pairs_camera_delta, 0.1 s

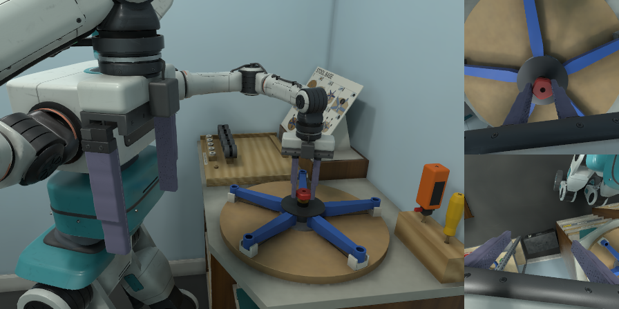R -105 66 427, 0 92 39, 22 -38 90, 128. L 193 106 946, 0 92 39, 98 8 -18, 39. Base. Camera 1350, 0 -92 -39

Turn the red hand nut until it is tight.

R: position x=+0 y=+0 z=+0 | L: position x=+0 y=+1 z=+0 rotation rx=-0.1 ry=+25.8 rz=+10.9 grip=-39 | base forward=+0 left=+0 turn_left=+0.0
